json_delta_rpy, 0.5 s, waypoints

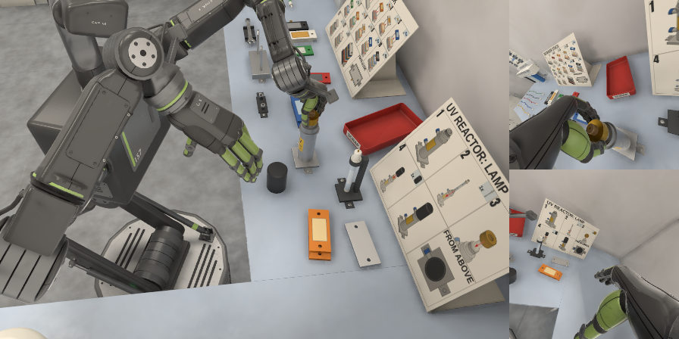R 360 -171 416, 0 0 -100, 100 0 0, 96, tips 15 -12 123, 21 106 124, 4 106 125, -13 107 122, -28 104 102. L 472 220 174, 1 -2 -100, -39 -92 1, 34, tips 15 -21 124, 23 -70 125, 6 -70 125, -10 -42 56, -22 -42 51. Base. Camera 524 -582 937, -16 60 -78, 97 25 0

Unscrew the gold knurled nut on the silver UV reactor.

{"right": {"position": {"x": 0.0, "y": 0.1, "z": -0.1}}, "left": {"position": {"x": -1.4, "y": -0.5, "z": 0.1}, "rotation": {"roll": 0.9, "pitch": 0.9, "yaw": 56.6}, "grip": 0.19, "thumb": {"thumb_x": 2.1, "thumb_y": -21.6, "thumb_z": -5.2}, "index": {"index_x": -1.6, "index_y": 11.8, "index_z": -3.0}, "middle": {"middle_x": -0.3, "middle_y": 10.4, "middle_z": -3.0}, "ring": {"ring_x": -0.2, "ring_y": -0.3, "ring_z": -0.1}, "little": {"little_x": 0.5, "little_y": 0.2, "little_z": 0.3}}}
